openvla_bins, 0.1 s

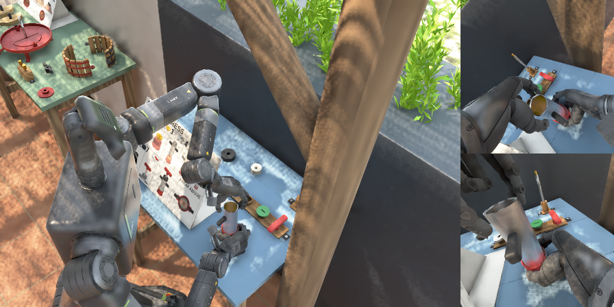R -1 268 1552, -25 -18 95, 96 -19 21, 52, tips 16 14 124, 24 81 125, 7 81 125, -10 43 56, -22 41 51. L 1 175 1459, -2 68 73, -96 20 -21, 59, tips 15 -10 125, 24 -84 126, 7 -84 125, -10 -40 66, -22 -40 59. Base. Camera 1352, 2 -68 -74

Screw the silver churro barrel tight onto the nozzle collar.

128 128 128 128 128 128 98 128 128 128 128 128 128 128 128 128 128 128 128 128 128 128 128 128 128 129 97 95 157 128 128 128 128 128 128 128 128 128 128 128 128 128 128 128 128 128 128
